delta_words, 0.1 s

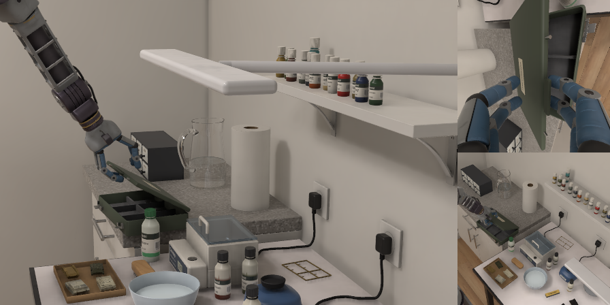R -271 467 1915, 49 84 23, -76 55 -35, 40, tips 18 -28 147, 18 28 147, -18 28 147, -18 -27 147. Base. Camera 611, 0 21 98, 100 0 0

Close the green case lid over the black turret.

R left 16 down 34 near 7 tipaway 1 tipright 2 open 3t500499500i500501500m500501500r500498500 B500500500
